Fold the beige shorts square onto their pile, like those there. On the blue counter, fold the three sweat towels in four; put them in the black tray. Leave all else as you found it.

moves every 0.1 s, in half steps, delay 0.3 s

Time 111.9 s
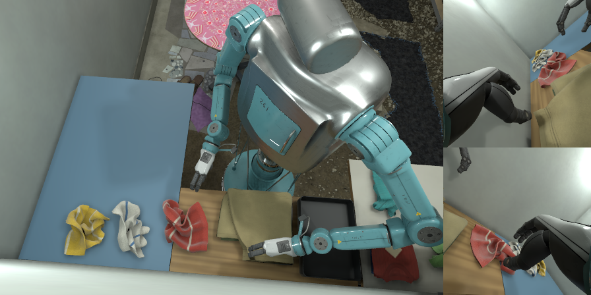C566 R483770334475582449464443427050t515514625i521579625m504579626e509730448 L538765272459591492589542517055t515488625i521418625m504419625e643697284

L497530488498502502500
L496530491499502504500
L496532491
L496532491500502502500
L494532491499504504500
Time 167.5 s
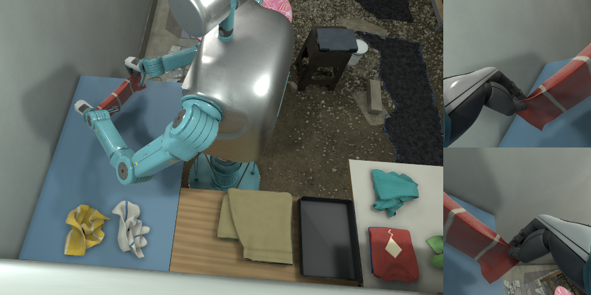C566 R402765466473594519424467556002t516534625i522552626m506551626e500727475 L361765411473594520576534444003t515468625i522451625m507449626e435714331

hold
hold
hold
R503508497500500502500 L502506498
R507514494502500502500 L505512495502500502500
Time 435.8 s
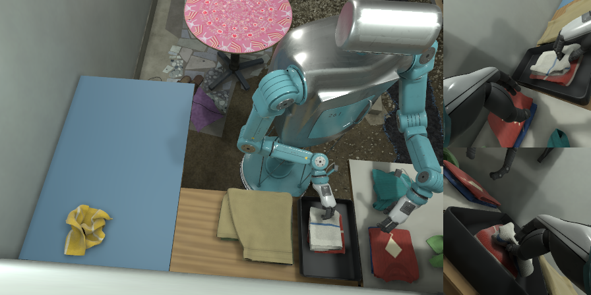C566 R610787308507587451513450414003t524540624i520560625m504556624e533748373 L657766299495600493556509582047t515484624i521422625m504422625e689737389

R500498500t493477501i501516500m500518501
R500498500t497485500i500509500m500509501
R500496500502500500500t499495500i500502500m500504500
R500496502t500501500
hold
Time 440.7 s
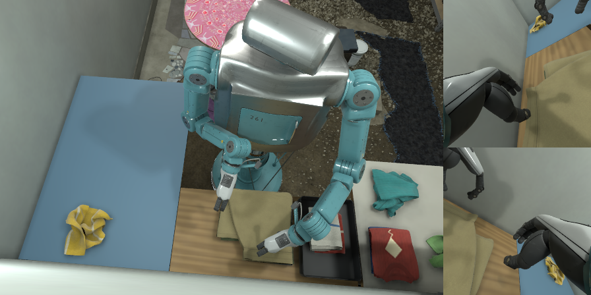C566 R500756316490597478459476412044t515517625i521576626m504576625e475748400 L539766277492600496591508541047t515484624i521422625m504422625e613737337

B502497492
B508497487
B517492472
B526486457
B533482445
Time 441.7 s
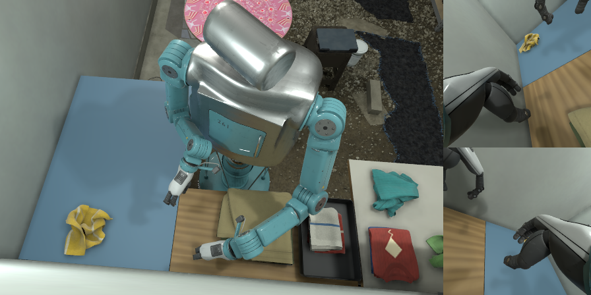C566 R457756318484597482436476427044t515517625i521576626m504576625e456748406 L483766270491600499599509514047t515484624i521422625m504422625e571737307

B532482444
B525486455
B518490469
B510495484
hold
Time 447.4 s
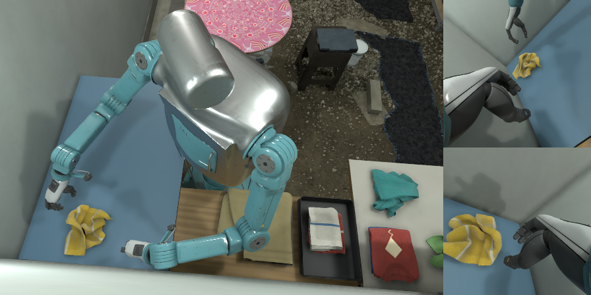C566 R353769317495600493440492420044t515517625i521576626m504576625e400729404 L433767273491600501599509488047t515484624i521422625m504422625e529735283

R500500500
hold
hold
hold
hold
R502502500
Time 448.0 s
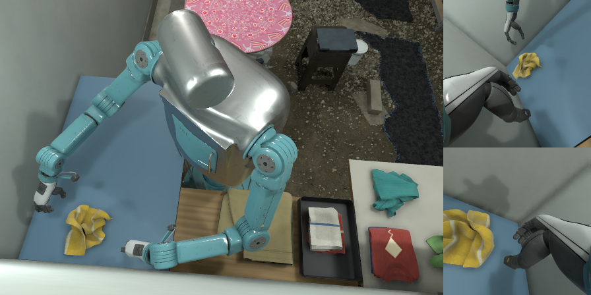C566 R347770316496600494442493419044t515517625i521576626m504576625e398727401 L433767273491600501599509488047t515484624i521422625m504422625e529735284

hold
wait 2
L490500512500498500500t500499500
L479502525500496502500t500493500i500505500m500502500
R500500500 L466502542501492506500t500498500i500502500
L456502554500490508500t500494500i500504500m500502500
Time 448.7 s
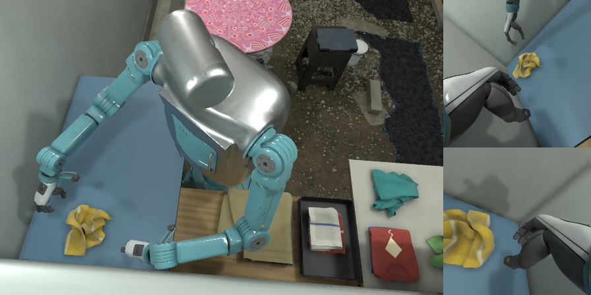C566 R347770316496600494442493419044t515517625i521576626m504576625e398727401 L432767274491600501599509489046t515484624i521422625m504422625e528736284

L453502559500490510500t501487498i500508499m500506499
L453502559500488508500t500501500i500501500m500501500e475510528
L452502561500488508500i500498500e476500511
L451502559500490510500e475496505
L453502559500490510500e472498514
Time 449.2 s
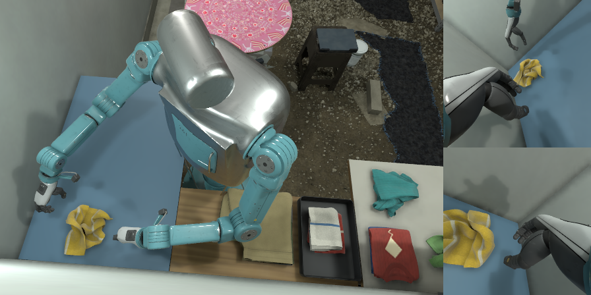C566 R347770316496600494442493419044t515517625i521576626m504576625e398727401 L421767288485599500599515497029t516473624i521430625m504427625e522739292

L455502557500490508500e468504531
L461502549502492508500e471508537
L473502536501494506500
L485500517
hold
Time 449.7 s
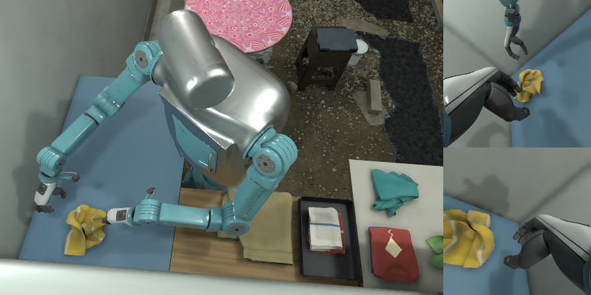C566 R347770316496600494442493419044t515517625i521576626m504576625e398727401 L409768302477597499597523506040t515481624i521426625m504425625e515739298

L500502500
hold
hold
hold
hold
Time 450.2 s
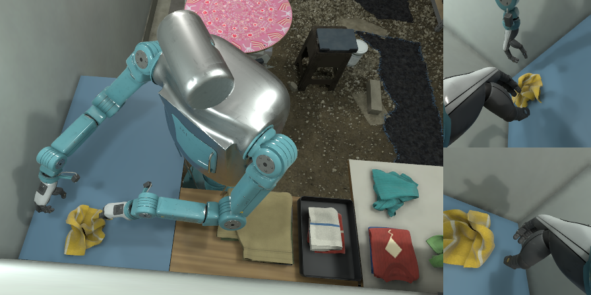C566 R347770316496600494442493419044t515517625i521576626m504576625e398728401 L407768305476597498597524507040t515481624i521426625m504425625e513740300

L502500500
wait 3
R500506500 L500506500
R500522500e502522498 L500520500e498524511
R502538500e503544495 L500538500e497546517
R502548500e503556495 L500548500e497556515
R498544498e502552498 L500544498e499552513
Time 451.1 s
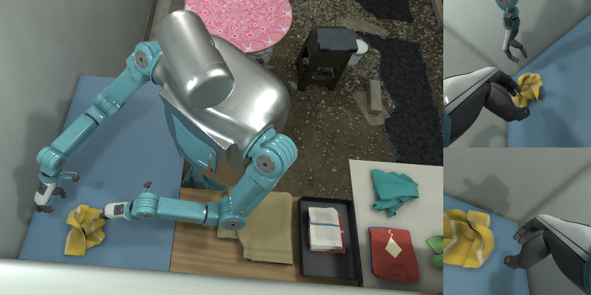C566 R347771316496600494442493419044t515517625i521576626m504576625e399729401 L408769304476597498597524507040t515481624i521426625m504425625e514741301

R498534500e500546498 L500534500e496548511
Re500528500 Le496528509
R500502500
hold
hold
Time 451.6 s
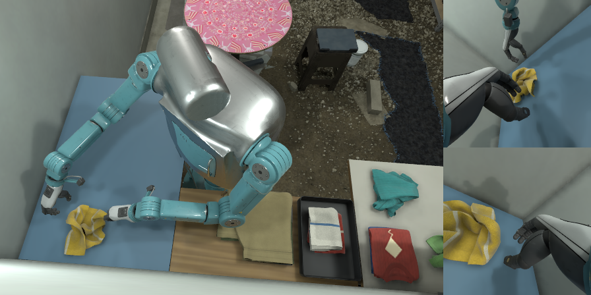C566 R347782316496600494442493419044t515517625i521576626m504576625e399741401 L408780304476597499597524507040t515481624i521426625m504425625e513754304

hold
hold
R499502496 L494502501500502498500
R496504491502500498500 L488504503499502494500e482490483
R492508483503500497500 L478506503500504492500e470480474
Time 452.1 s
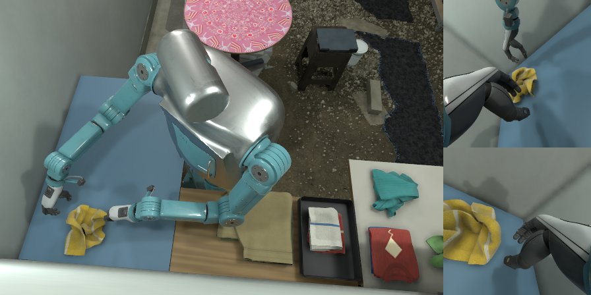C566 R347781316496600494442493419044t515517625i521576626m504576625e399741400 L407779304476597499597524507040t515481624i521426625m504425625e513754304

R489510478505502497500 L474510502502506489500e462476477
R491510475505502497500 L470510504502508489500e458476486
R491510477503500497500 L470510504499508488500e456472485
R491510477503500497500 L470510504499508488500e456468477
R489508478505502497500 L472508504500506490500e458464476
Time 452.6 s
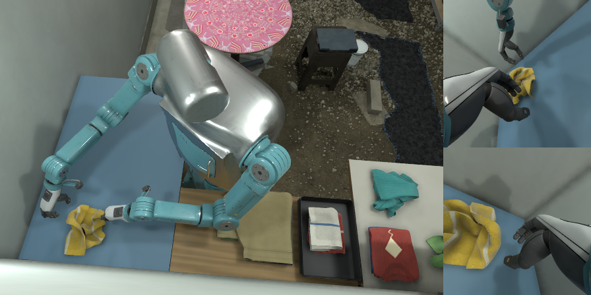C566 R346783312498600498441497419044t515517625i521576626m504576625e398739394 L402781305484599500599516503040t515481624i521426625m504425625e505749300

R492506481 L478506503500504492500e466470483
R495504487502500498500 L484504501501504494500e473476489
R499504494 L490504502e485488495
hold
L500500500
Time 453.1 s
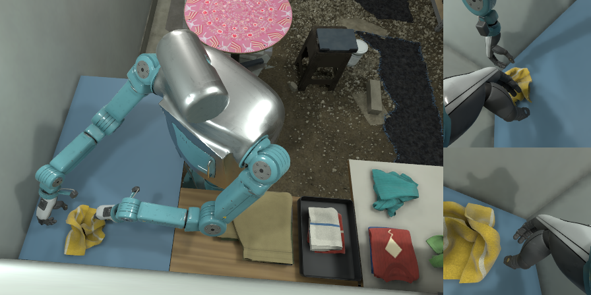C566 R344785307501600501441501420044t515517625i521576626m504576625e397736386 L397783306492600500600508498040t515481624i521426625m504425625e495741295

L500498500500500500500
hold
hold
hold
R498500500
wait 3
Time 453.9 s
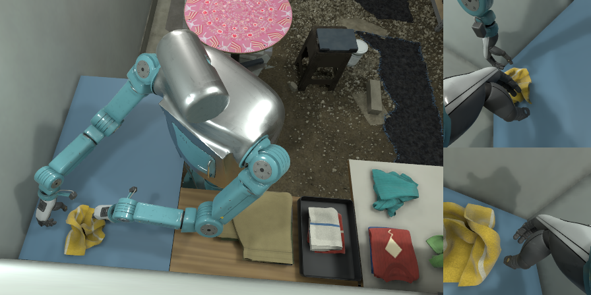C566 R343785306501600501441501419044t515517625i521576626m504576625e397736385 L396784306493600500600507497040t515481624i521426625m504425625e495741295

R500504500 L498504500
R502508498 L496508501500502498500e492490493
R503514497 L492512500e488486490
R503516495502500500500 L491516498501502496500e486484493
R503520497 L492518500501502496500e485486497
R503516495 L492520500499502496500e485486497
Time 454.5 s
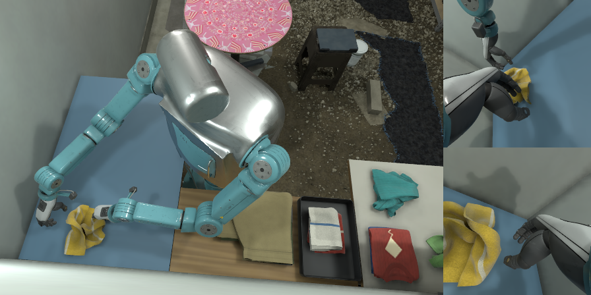C566 R343786306501600501441501419044t515517625i521576626m504576625e397736385 L395784306494600500600506497040t515481624i521426625m504425625e493739294

R505518495 L492520500499502496500e485486499
R505518495500502502500 L494518501501502496500e485486499
R505518495 L496518501502502498500e489490498
R505518495500500500500 L500520500e494494499
R507516494 L500522500500502500500e496496501
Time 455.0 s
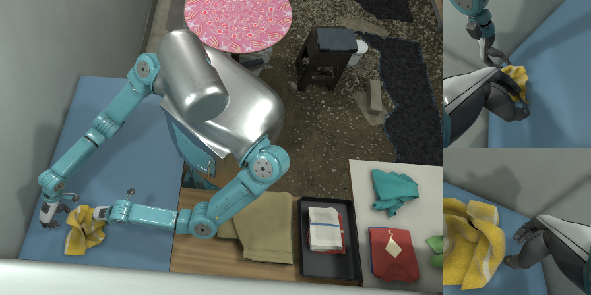C566 R345791305501600502441502419044t515517625i521576626m504576625e399736383 L393790306498600500600502495040t515481624i521426625m504425625e489735293

R507516494 L500520500e496494499
R507516494 L500520500e496496499
R507516496 L500520498e496496501
R507512496 L500516500e496496501
R505508497 L500512502e496494499
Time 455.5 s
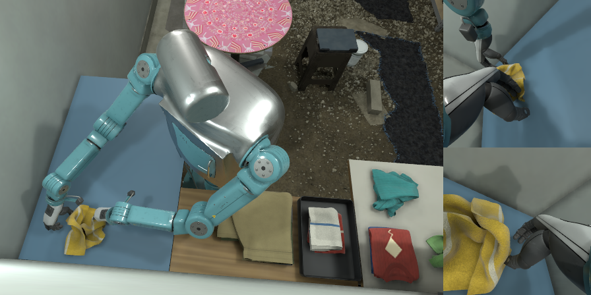C566 R346796304501600502440502420044t515517625i521576626m504576625e400737381 L393795306498600500600502493040t515481624i521426625m504425625e488734293

hold
hold
R500502500
hold
R500500500
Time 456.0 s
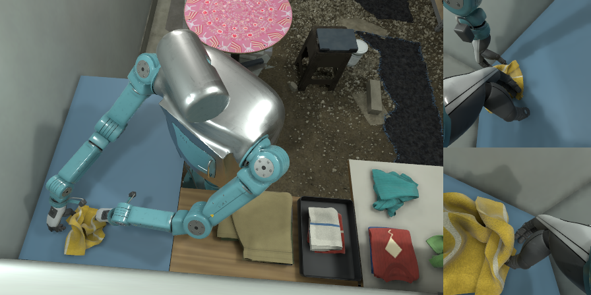C566 R347798303501600502440502420044t515517625i521576626m504576625e401737380 L393798306498600500600502494040t515481624i521426625m504425625e487733293

hold
R500502500 L500502500
R500506500 L500504500
R500508500 L500506500m500500501
R500508500
R500508500 Li500500501
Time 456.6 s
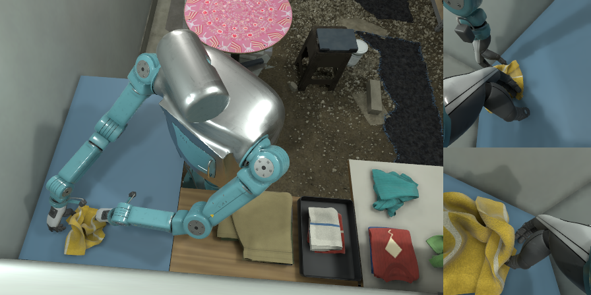C566 R347799303501600502440502420044t515517625i521576626m504576625e401737380 L393798306498600500600502494040t515481624i521426625m504425625e487733293

R500510500 L500504500
L500506500
hold
R498508502
L500506500i501500500
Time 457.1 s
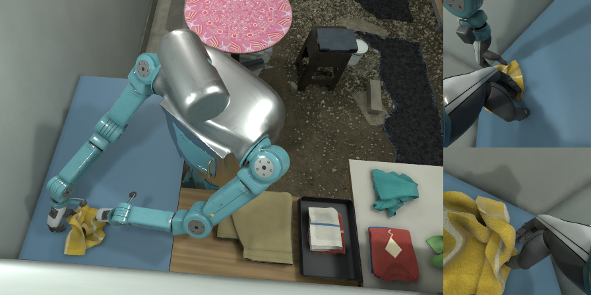C566 R347799303501600502440502420045t515517625i521576626m504576625e401737379 L393798306498600500600502494040t515481624i521426626m504426626e487733293

Lm499500500
Rt500501499 Li501500499
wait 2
Rt500502500 Li500499500m500499500
Rt500504501i500495500m500496500 Lt500496500i499503500m501505500
Ri500494500m500495500 L498506498t500495500i499504500
Rt500505501i500494500m500495500
Rt500505500i500494500m500495500 L498504498t500496500i500504500m500505500
Rt500506500i500494500m500495500 L498504498t500496500m500505500
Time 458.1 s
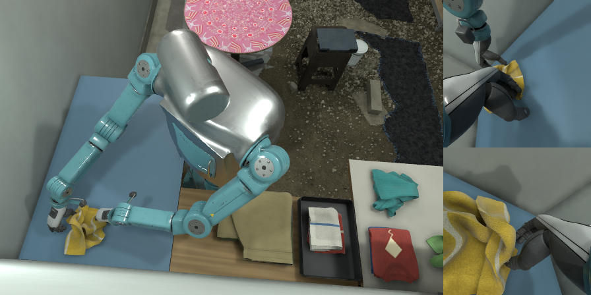C566 R347799303501600502440502420041t515517624i521573626m504573625e401737379 L393799306498600500600502493035t515478624i521428625m504429625e487733294

Rt500506500i500494500m500495500 Lt500496500i500504500m500505500
Rt500506500i500494500m500495500 L498506498t500496500i500503500m500505500
Rt500507500i500494500m500495500 L498506498t500496500i500503500m500505500
Rt500508499i500494500m500495500 L498506498t500496500i500503500m500505500
R500508502t500508499i500494500m500495500 L498506498t500496500i500503501m500505500
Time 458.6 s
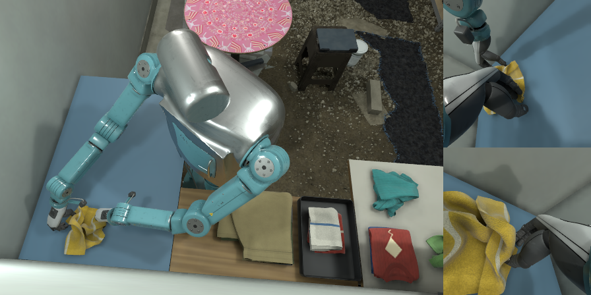C566 R347799303501600502440503420030t515520625i521564626m504566625e401736379 L392798307498600500600502493023t515473624i521434625m504435625e486732295

Rt500502499i500494499m500495500 L498504498t500496500i500503501m500505500
Ri500493500m500495500 L498504498t500496500i500503500m500505500
Ri500494500m500495500 Lt500496500i500505500m500505500
Ri500494500m500495500 L500506498t500496500i500505500m500506500
Ri500493498m500495500 Lt500496500m500506500
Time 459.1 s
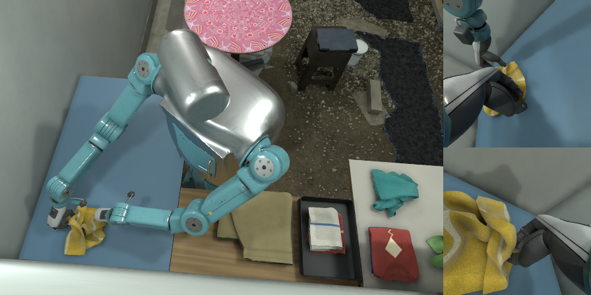C566 R347799303501600502440502420017t514524624i521555626m504558625e401737380 L391798307498600500600502493012t515467624i521439625m504441626e485732295

Rm500495500 Lt500496500i500505500m500506500
R498508502m500495500 Lt499496500i500504500m500506500
Rm500494499 Lt499495500i500504500m500506500
Rt501505500i500499500m500499499 L502508500t500495500i500505500
R500510502t502517497i499493497m500496498 Lt500494500
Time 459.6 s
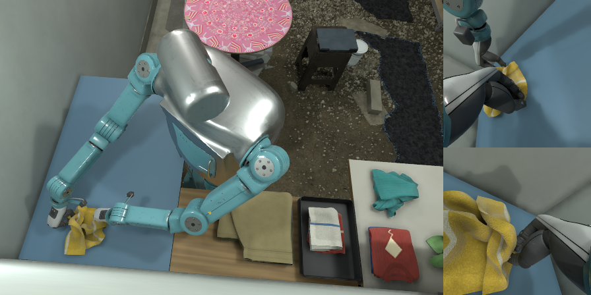C566 R347799303501600502440502420008t515524624i521545624m504550626e401737380 L391798306498600500600502493000t515461625i521447625m504450626e485731295

Rt503528492i498486493m501494496 Lt500494500i500505499
Rt503531489i497483491m501491495 Lt500493499i500503499m500502499
Lt502484493i499511496m501506497
Rt503529489m500492496 Lt503471487i497519491m501509494
Rt503529489 L502508498t504466484i497522489m501510494
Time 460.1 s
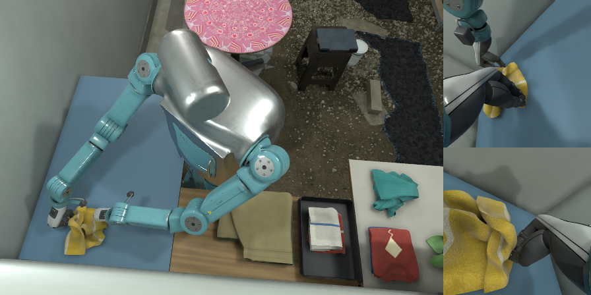C566 R347799303501600502440502420001t515529624i521544623m505547624e401737380 L390798307498600500600502493000t515459626i521449626m504453626e484731296

Rt503530489m500491496 L502508498t504468485m501508495
hold
Rm501491495
Rt503530489m502492496
R500506500 L502504498
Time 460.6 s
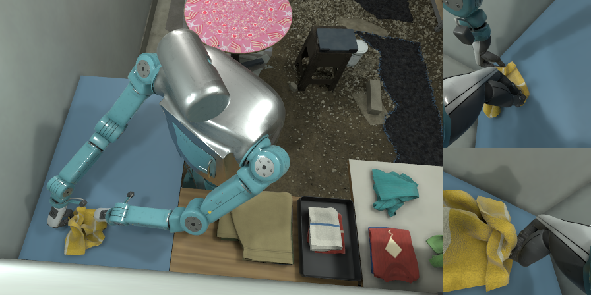C566 R347799303501600502440502420000t515530624i521544624m503545624e401737380 L391799307498600500600502493000t513454624i522451625m503456624e484732296

R500502500m501491495 L502500498
R498496502 L502494498e501494487
R498486502t503530488 L500484498e500490482
R498480502498502502500 L500478500500496502500e506492478
R500478502495504503500t503530488 L504478501499494506500e513498477
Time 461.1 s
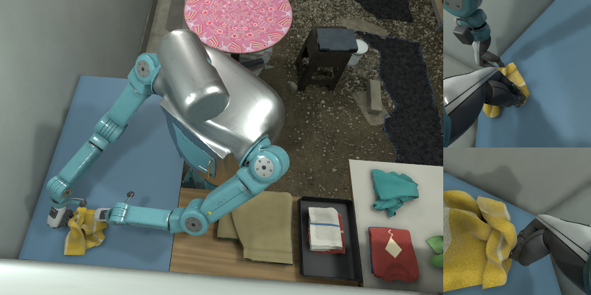C566 R347799303501600502441502420000t515530624i521545624m505546625e401737380 L391798306498600500600502494000t513453624i522451625m503456624e485731294

R499478504493504504500 L509480502499492506500e519500475
R497478507493504506500 L511480502499492506500e519502475
R498484509495502505500 L511482502501494506500e518502478
R497488507497502503500 L509486502501496506500
R497492505 L506492501t502503500i500499500m501494501
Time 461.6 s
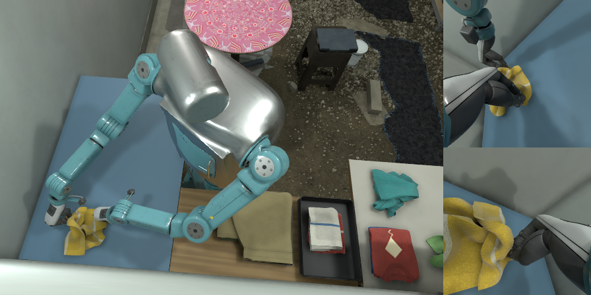C566 R347793304498600498438497421000t515531624i521545624m504545625e401739385 L392792307494600500600506499000t513453624i522451625m503456624e488731288

L502498502500498500500t502504500
L500500500t502503500
Lt501494497i499506497m500499500
Lt501490496i499509497m500501500
Lt500495498i499505498m500499501
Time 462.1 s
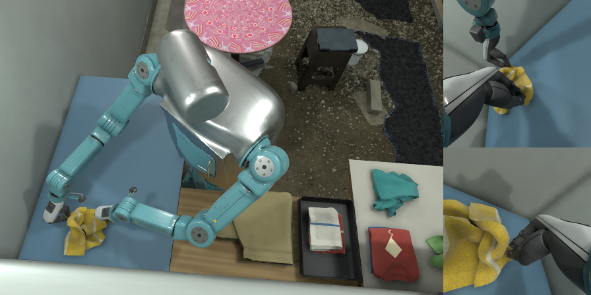C566 R346791305497600496438495422000t515531624i521545624m504545625e401740387 L393790307492600500600508501000t515456624i522448626m504452624e490731286

Lt500500499i499502499m500498501
Lm499497501
Li500502499
hold
Lt500501500i500501500m499496502
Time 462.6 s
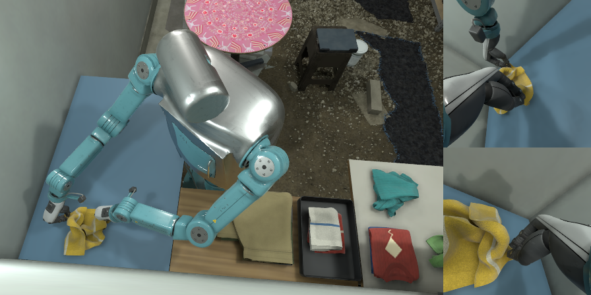C566 R346791305497600496438495422000t515531624i521545624m504545625e401740387 L393790307492600500600508501000t514456623i522448626m504452624e490731286

L496498501500502500500t500510501i501491502m499490502
L495496503500506500500t500522501i501481501m499480502
L493496504500508498500t500524500i500477500m500476501
L491496504500510498500t500517500i499481500m501484499e481478498
L489498504499512496500i499492499e479472496
L489500504499512496500e480476500
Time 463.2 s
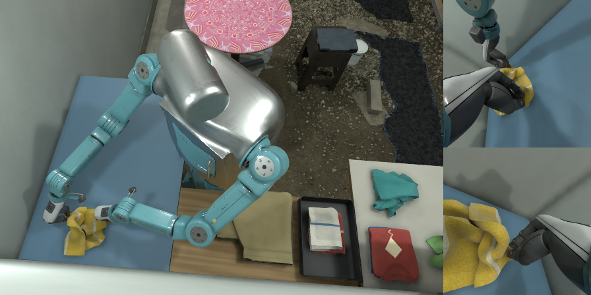C566 R346791305497600496438495422000t515531624i521545624m504545625e401740387 L393790307492600500600508499018t514469624i523437627m502437627e489730287

L491504504502510498500t501501500i499501499m501500500
L492504502502506500500
L496508501500504500500t501499501i499501500
L498510500
L500514502
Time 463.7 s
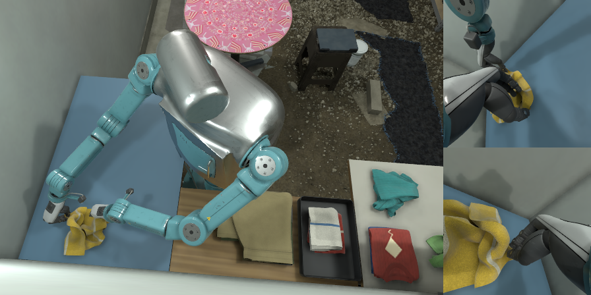C566 R346791305497600496438495422000t515531624i521545624m504545625e401740387 L390790308495600501599505489042t514482624i522425626m504425625e484725287

L500514500
L500512500
L498512500
L500512500
L500512500
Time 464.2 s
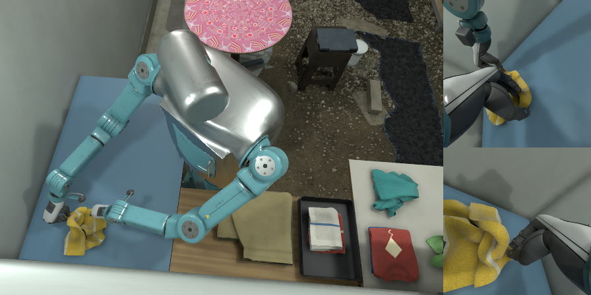C566 R346791305497600496438495422000t515531624i521545624m504545625e401740387 L390793309494600501599506488040t515481625i521426626m504425626e484726289

L500512500
L500512500
L500512500
L500510500
L500508500
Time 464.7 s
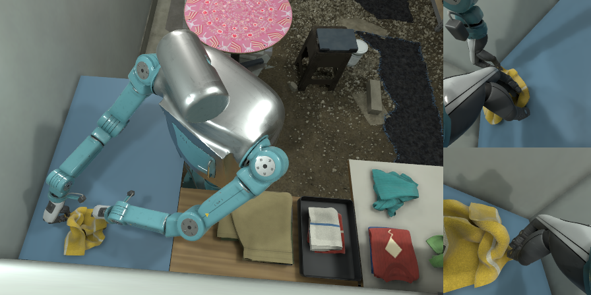C566 R346791305497600496438495422000t515531624i521545624m504545625e401740387 L390796308494600501599506488040t515481625i521426626m504425626e483727291

L500506500
hold
hold
hold
L500504500
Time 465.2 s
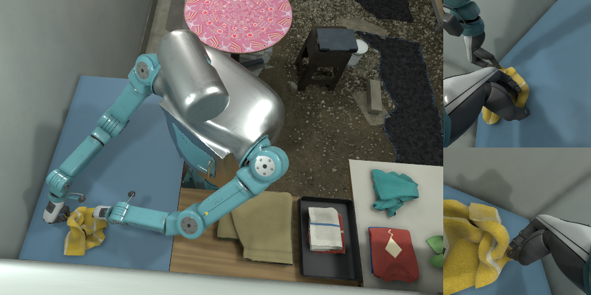C566 R346791305497600496438495422000t515531624i521545624m504545625e401740387 L389798309494600501599506488040t515481625i521426626m504426625e483728292

hold
L500504500m501500500
hold
L500504500
L500506502m500499500
hold
L502504502
hold
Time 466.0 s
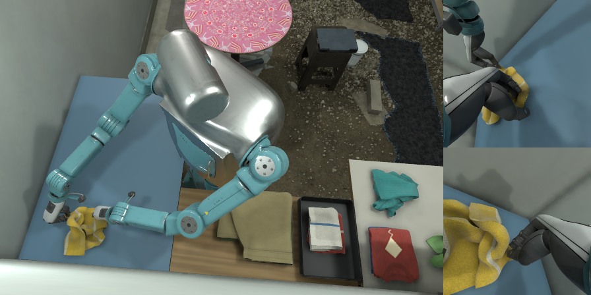C566 R346791305497600496438495422000t515531624i521545624m504545625e401740387 L389798308494600501599506488040t515481625i521426626m505426625e483728292

hold
L500506500m500499501
hold
hold
Lt500497499i500503499m500500501
Lt500494500i500506500m500503501
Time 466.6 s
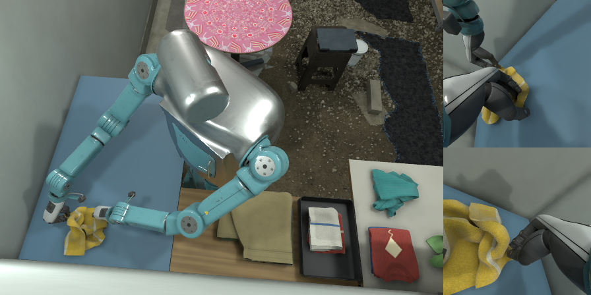C566 R346791305497600496438495422000t515531624i521545624m504545625e401740387 L389799308494600501599506488040t515481625i521426626m504426624e483728293

Lm500503501
Lt500496500i500505500m500504501
Lt500495500i500506500m500504501
Lt500495500i500506500m500504501
Lt500495500i500506500m500505500
L504506499t500495500i500507500m500505500
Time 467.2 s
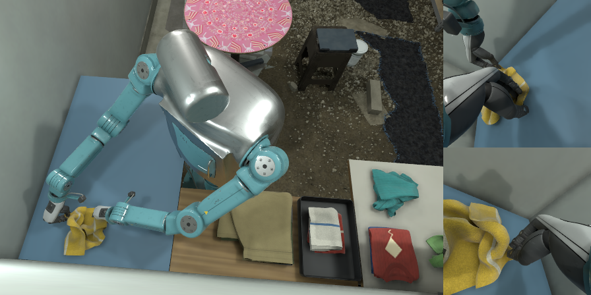C566 R346791305497600496438495422000t515531624i521545624m504545625e401740387 L389798309494600501599506488029t515475625i521432626m504429625e483728293

Lt500495500i500507500m500505500
Lt500495500i500507500m500504501
Lt500495499i500508499m500504500
Lt500495499i500508499m500504500
Lt500495500i500508499m500504500
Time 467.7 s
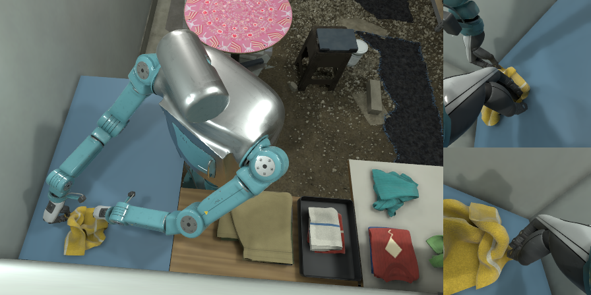C566 R346791305497600496438495422000t515531624i521545624m504545625e401740387 L389798309494600501599506488014t515468625i521441626m504436625e483728293

Li500508499m500504501
Lt500496500i500503499m500504501
L504506499t500499499m500505500
Lt500492497i499507497m500501499
Lt502481493i498515494m500504497
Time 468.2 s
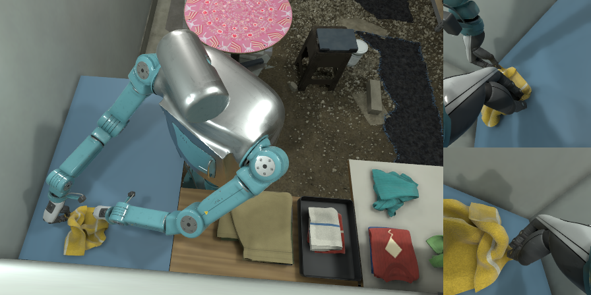C566 R346791305497600496438495422000t515531624i521545624m504545625e401740387 L389798309494600501599506488007t515466626i522446627m504441626e483728293

L502506500t503470488i497521491m500507496
Lt504467485i497524489m500509496
Lt504468486m500508497
L502506500
hold
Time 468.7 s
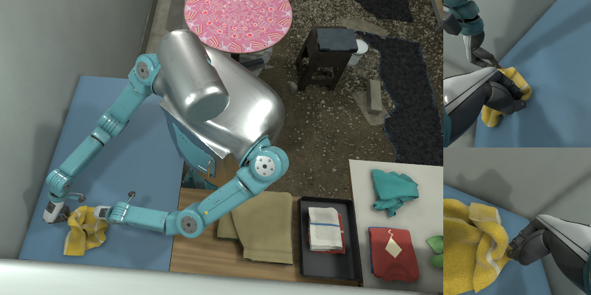C566 R346791305497600496438495422000t515531624i521545624m504545625e401740387 L389798309494600501599506488003t515464625i522447626m504444624e483728293

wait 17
L502498500
L502496500
L502490500
L502484500500498500500
L502480500500494500500
L504482501500488502500
